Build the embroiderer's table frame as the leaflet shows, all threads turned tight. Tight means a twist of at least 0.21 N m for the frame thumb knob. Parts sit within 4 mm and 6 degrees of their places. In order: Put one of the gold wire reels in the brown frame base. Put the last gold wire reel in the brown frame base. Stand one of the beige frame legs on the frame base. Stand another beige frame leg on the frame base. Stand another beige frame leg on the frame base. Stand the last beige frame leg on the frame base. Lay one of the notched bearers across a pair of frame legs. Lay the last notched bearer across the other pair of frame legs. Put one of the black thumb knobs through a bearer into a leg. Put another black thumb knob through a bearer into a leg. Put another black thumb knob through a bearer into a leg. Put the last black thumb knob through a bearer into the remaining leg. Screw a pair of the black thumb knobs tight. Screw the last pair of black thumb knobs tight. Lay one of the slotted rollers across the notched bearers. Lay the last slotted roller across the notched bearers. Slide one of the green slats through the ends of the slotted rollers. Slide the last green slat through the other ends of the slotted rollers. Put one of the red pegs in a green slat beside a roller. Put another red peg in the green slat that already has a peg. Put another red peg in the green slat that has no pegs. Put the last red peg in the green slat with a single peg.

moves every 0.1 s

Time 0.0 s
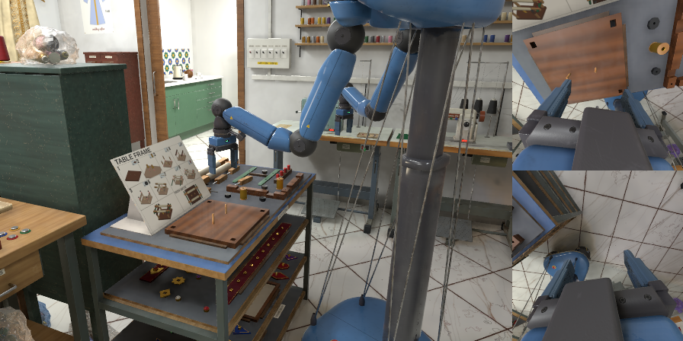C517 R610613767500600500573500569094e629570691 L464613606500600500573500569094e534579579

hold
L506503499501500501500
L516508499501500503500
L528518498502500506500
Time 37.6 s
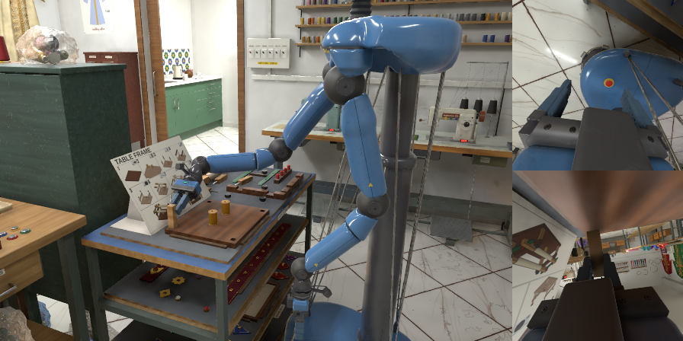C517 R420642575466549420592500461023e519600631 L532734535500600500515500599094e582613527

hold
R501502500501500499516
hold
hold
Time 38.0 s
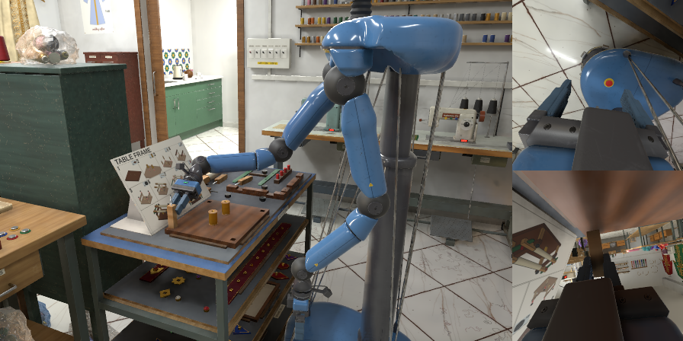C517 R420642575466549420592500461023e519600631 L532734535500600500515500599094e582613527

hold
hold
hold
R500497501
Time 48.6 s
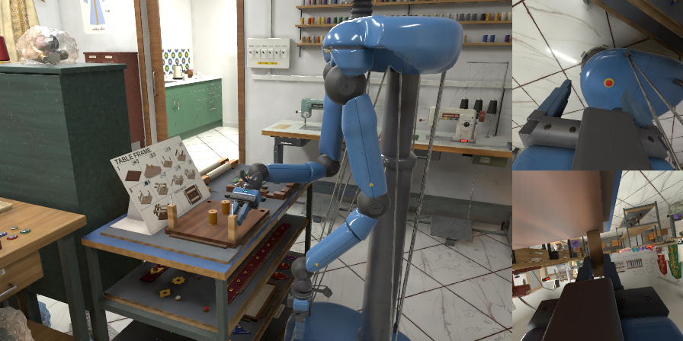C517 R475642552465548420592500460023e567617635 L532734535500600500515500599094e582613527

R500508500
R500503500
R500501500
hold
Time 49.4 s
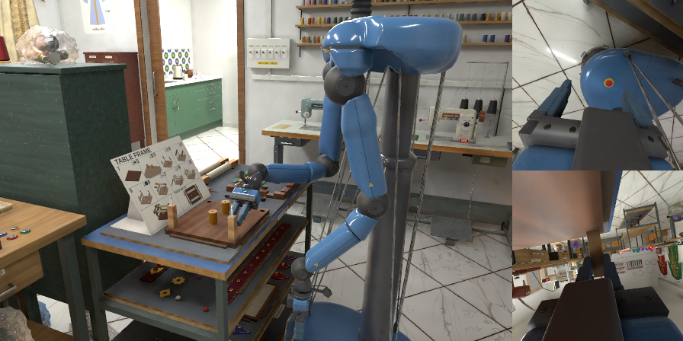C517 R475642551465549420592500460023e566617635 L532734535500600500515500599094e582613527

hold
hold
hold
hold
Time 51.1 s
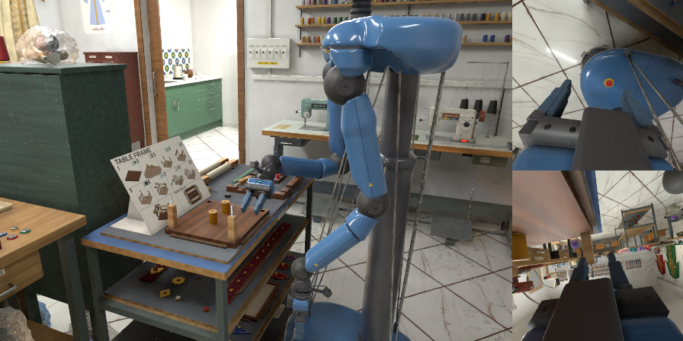C517 R488637563465549420592500460039e581617642 L532734535500600500515500599094e582613527

R500496500e499496500 L500495500e500496500
R500489500e500489500 L500489500e500489500
R500482500e500483500 L500483500e500483500
R500477500e499480500 L500477500e503479499
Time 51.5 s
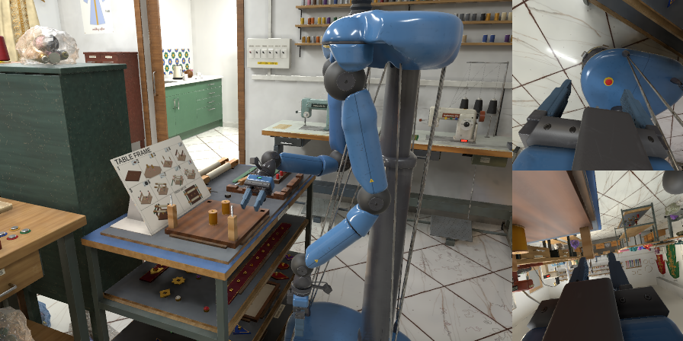C517 R488632563465549420592500460039e581612642 L532729535500600500515500599094e583609527

R500475500e499480500 L501475500e504478499
R500477500e499480500 L500477500e502479500
R500480499e500480500 L499480500e499480500
R500480499e500480500 L500480500e499480500
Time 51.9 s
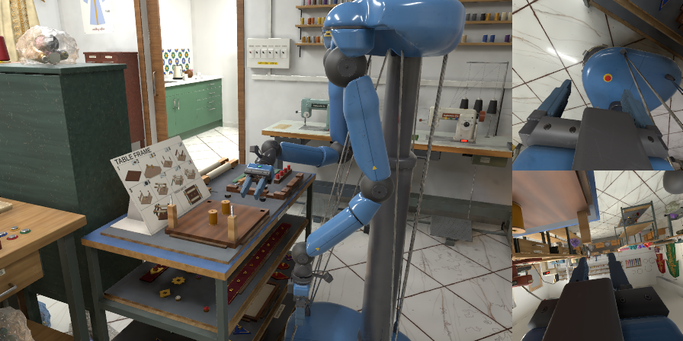C517 R488622563465549420592500460039e581603642 L532719535500600500515500599094e584599527

R500480500e500480500 L500480500e500480500
R500481500e500480500 L500481500e499480500
R500480500e500480500 L500480500e499480500
R500481500e501480500 L500482500e498480500
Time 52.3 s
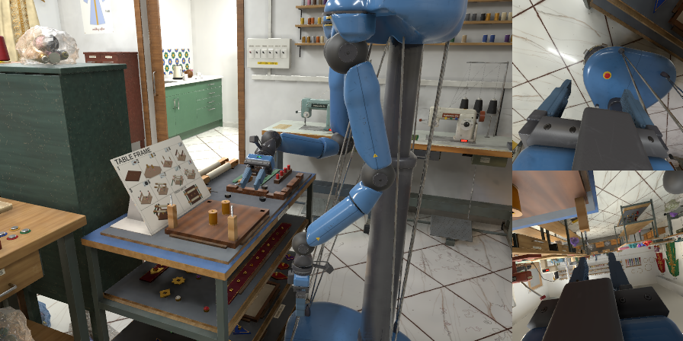C517 R488612563465549420592500460039e581594642 L532709535500600500515500599094e584590527

R500487500e501481500 L500487500e494483501
hold
hold
hold
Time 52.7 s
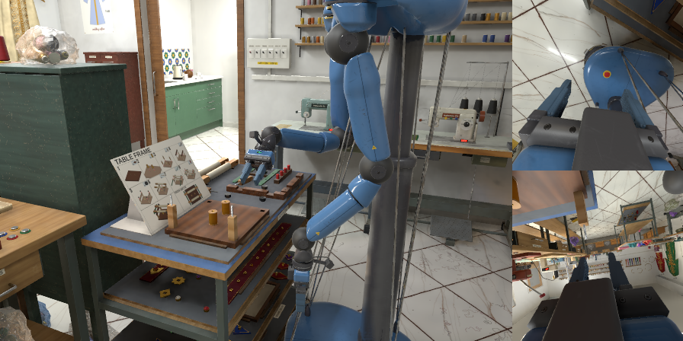C517 R488610563466549420592500460039e581589642 L532706535500600500515500599094e582586527

hold
hold
R495499512503499502500
R488501525506498504500
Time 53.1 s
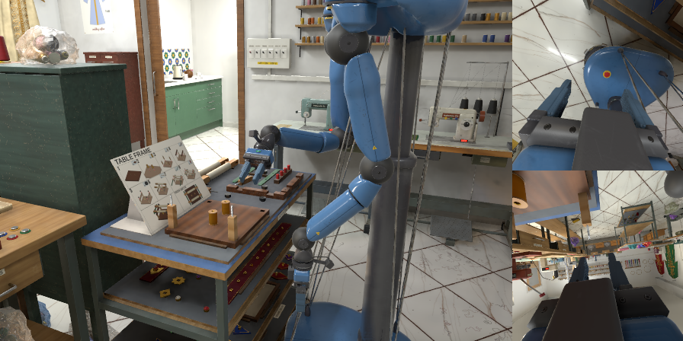C517 R487609565465550421592502461039e581589641 L532706535500600500515500599094e582586527

R481503538512496509500
R476505548519493513497
R474507555524490515500
R472509558527489516500
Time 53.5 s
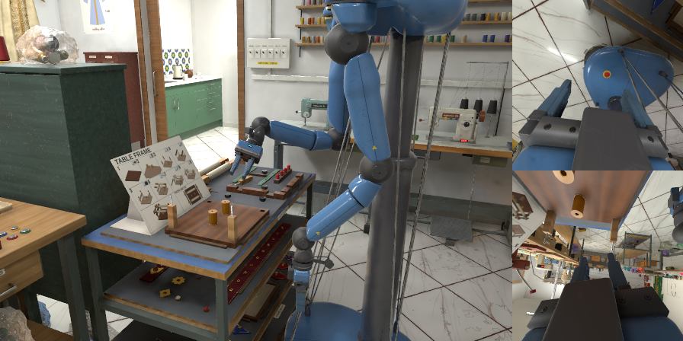C517 R477611586463563432593527474036e576590638 L532706535500600500515500599094e583586527

R472509559529487515500
R472509560530486514500
R472509560530485513500
R472509560530484512496
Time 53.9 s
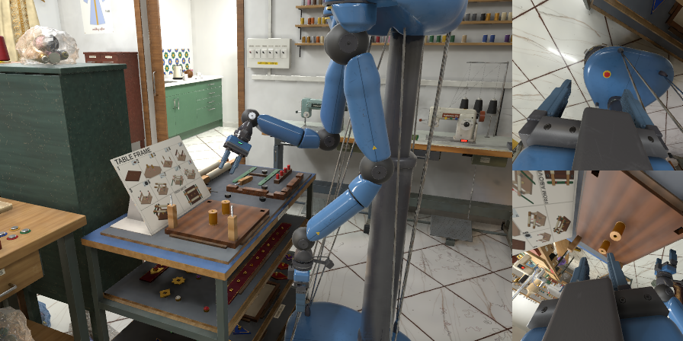C517 R463616615459581458584552517032e566590638 L532706535500600500515500599094e583586527

R472509560530483510500
R472510560531482509500
R472512560531481507500
R472513560531482505497
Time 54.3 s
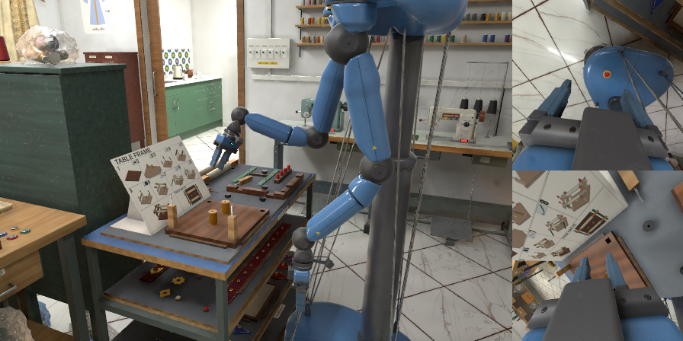C517 R451621642456589485566543561029e555588640 L532706535500600500515500599094e583586527

R473516559531482504500
R474519557530482502500
R477524550527484500500
R481530542523487500500
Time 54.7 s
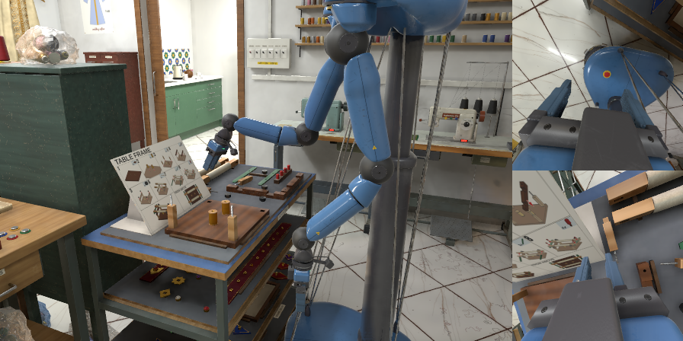C517 R440631665455589511546513588029e546586643 L532706535500600500515500599094e583586527

R487534529516490500500
R492534518510494500500
R496528508506497500500
R498518502
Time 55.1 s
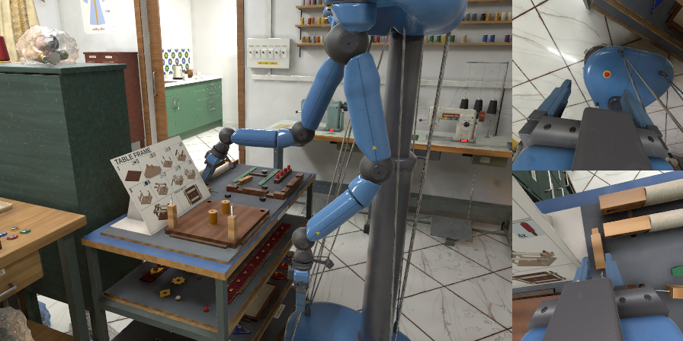C517 R437644673454587519539500592029e542584644 L532706535500600500515500599094e583586527

R500509500
R500504500
hold
hold
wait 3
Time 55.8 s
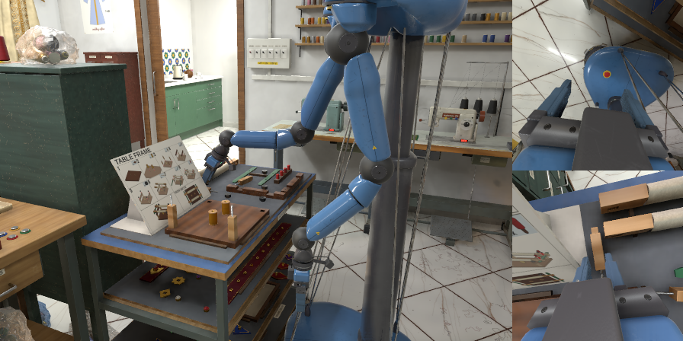C517 R437646673454587519539500592029e541584644 L532706535500600500515500599094e583586527

R501508499
R501517500
R500521500
R500521500500501500500
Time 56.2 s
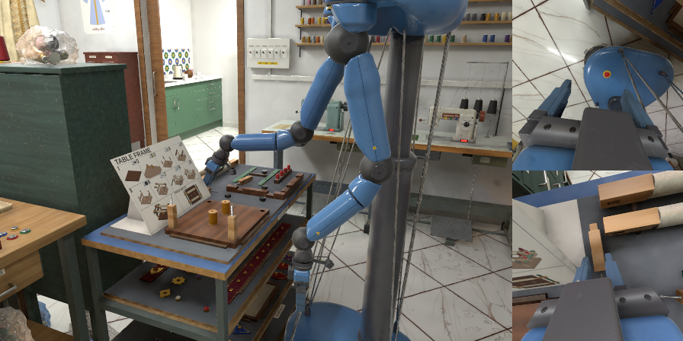C517 R437652672454587519539500592029e540584645 L532706535500600500515500599094e583586527

R500518500
R500512500
R501506500
hold
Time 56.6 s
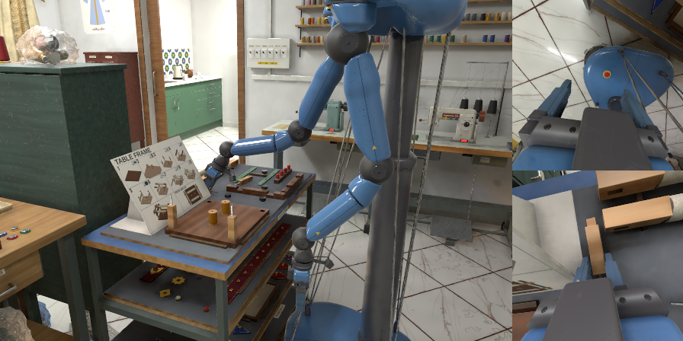C517 R437658672454587520540500592029e539583645 L532706535500600500515500599094e583586527

hold
R500500500500500500471
hold
hold
hold
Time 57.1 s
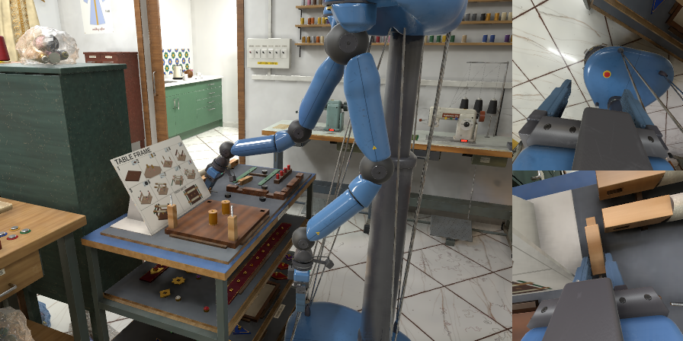C517 R437658673454587520540500592029e539583645 L532706535500600500515500599094e583586527

hold
hold
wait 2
R500488500
R500475500
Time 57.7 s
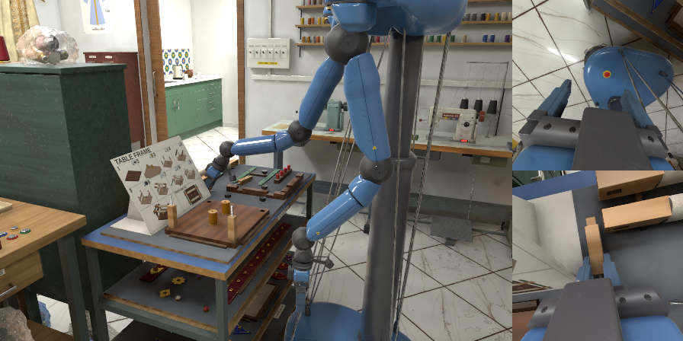C517 R437656673454587520539500592023e539584645 L532706535500600500515500599094e583586527

R501467499
R503464499499501500500
R511468495496503500500
R520475490491505501500
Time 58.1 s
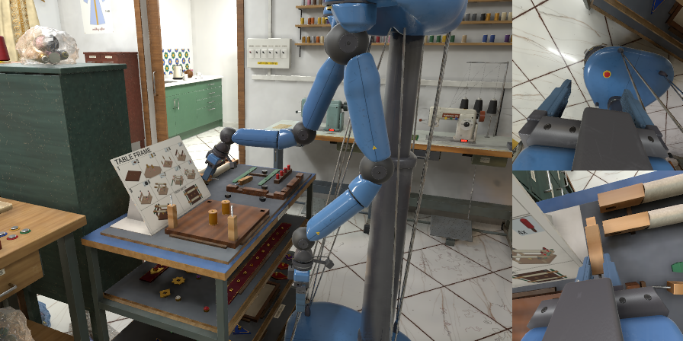C517 R439641671455587518541503591023e544585644 L532706535500600500515500599094e583586527

R530481484483510501500
R537485478476515501500
R535490475472517499500
R530493474470518498500
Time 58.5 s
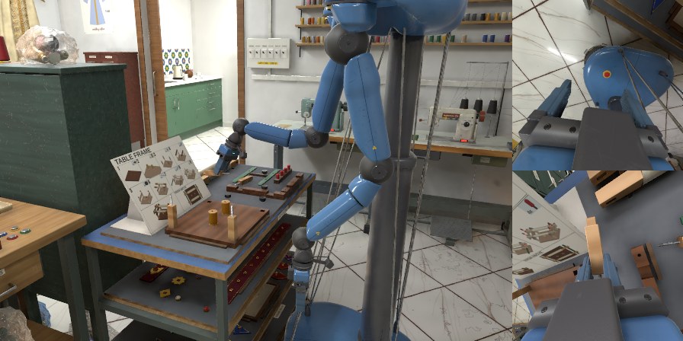C517 R452635664455589501556527579023e557588642 L532706535500600500515500599094e583586527

R523495475470519496500
R517497475470518494500
R512497476470518493500
R508496477470518492500
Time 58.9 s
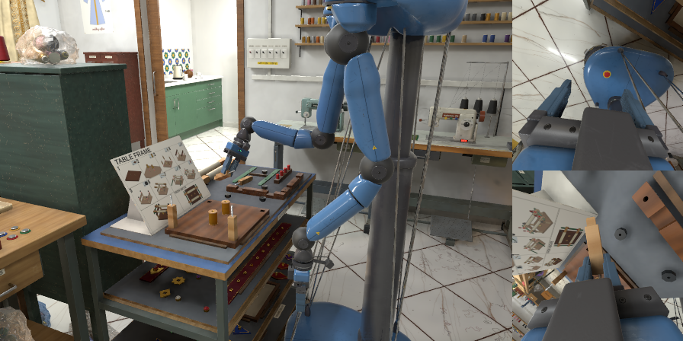C517 R462632651458585470578551536023e562589641 L532706535500600500515500599094e583586527

R503496478471517490500
R498497479471516488500
R492497479472515487500
R487497480472514486500
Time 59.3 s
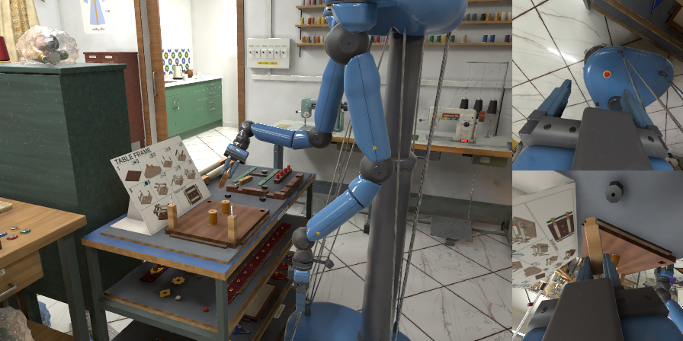C517 R462631642461573444590542492023e558589643 L532706535500600500515500599094e583586527

R481498482472513484500
R476499484474512484500
R473500487478509486500
R474502491483506489500
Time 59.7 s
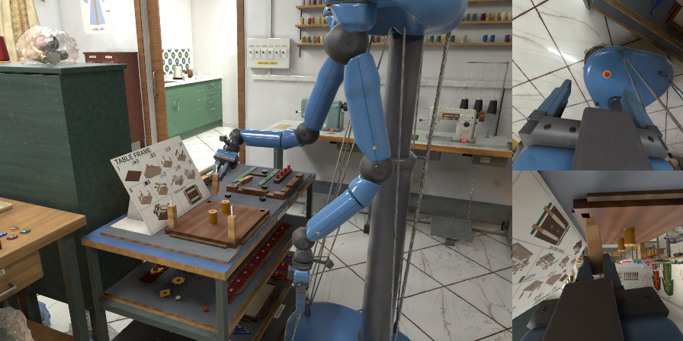C517 R451631634465556425593511465023e545585649 L532706535500600500515500599094e583586527

R481504495490504493500
R490505498496502496500
R495503499498501499500
hold
